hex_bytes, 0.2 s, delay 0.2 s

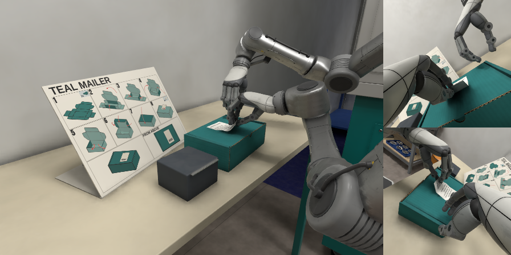R 167 249 872, 5 100 -4, -62 0 -78, 32, tips 15 27 134, 25 75 136, 7 74 136, -11 75 131. L 141 258 728, -46 82 33, 66 57 -49, 0, tips 18 -45 133, 25 -57 135, 7 -58 135, -12 -57 131. Base. Camera 372, 0 36 93, 100 1 0

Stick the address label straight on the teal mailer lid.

8079A8825800800800B248008008008008008008008008008008008007F48048027F87DE7E4FFF800800800800800800800800800800800800800800800
